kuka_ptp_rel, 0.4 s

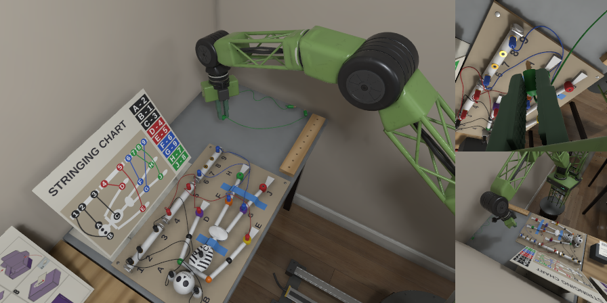R joints -12 53 60 8 79 30, 997 239 177, -24 8 -97, -34 -94 1, 12. Torso joints 548. Base. Camera 400 695 979, 47 -38 -80, -62 -78 0

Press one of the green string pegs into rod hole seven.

PTP_REL {A1 -2.32, A2 5.99, A3 -6.30, A4 14.60, A5 10.43, A6 11.57}
GRIP(0.3)
